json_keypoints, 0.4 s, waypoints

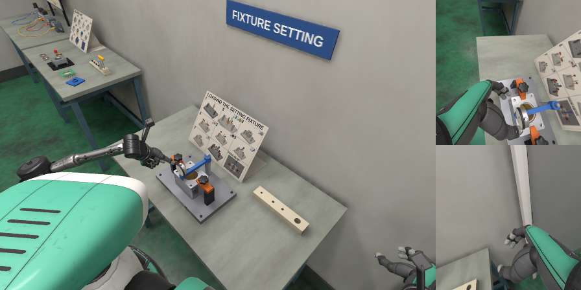R 436 -525 343, 59 49 -64, 64 -77 0, 44, tips 15 17 124, 24 76 125, 7 77 125, -10 40 66, -21 39 59. L 459 237 226, 49 -50 -72, -20 -86 47, 67, tips 15 -6 124, 24 -88 126, 7 -88 125, -10 -41 66, -21 -39 59. Base. Camera -18 -306 963, 62 39 -68, 54 -84 0
{"right": {"points": [366.1, -583.9, 420.4, 415.7, -500.4, 342.9, 457.2, -549.8, 343.2], "thumb": [15.0, 17.0, 124.4], "index": [23.5, 76.3, 124.9], "middle": [6.5, 76.6, 125.2], "ring": [-9.8, 40.2, 65.7], "little": [-21.5, 39.2, 59.4]}, "left": {"points": [400.4, 296.7, 312.3, 450.2, 199.1, 246.8, 467.7, 274.1, 206.2], "thumb": [14.9, -5.7, 124.4], "index": [24.1, -87.8, 125.9], "middle": [6.7, -87.8, 125.3], "ring": [-9.9, -40.6, 65.7], "little": [-21.0, -39.3, 59.2]}, "base": [0.0, 0.0, 0.000]}

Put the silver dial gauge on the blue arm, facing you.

{"right": {"points": [366.4, -584.0, 420.3, 416.0, -500.5, 342.7, 457.5, -550.0, 343.0], "thumb": [15.1, 16.8, 124.4], "index": [23.5, 76.7, 125.4], "middle": [6.5, 76.3, 125.3], "ring": [-9.8, 39.8, 65.5], "little": [-21.1, 39.2, 59.4]}, "left": {"points": [388.6, 366.9, 369.0, 430.5, 260.8, 300.0, 473.1, 363.1, 266.0], "thumb": [14.8, 12.1, 122.6], "index": [24.2, -105.7, 124.0], "middle": [6.8, -105.9, 125.4], "little": [-21.4, -39.2, 58.7]}, "base": [0.0, -0.1, 0.000]}
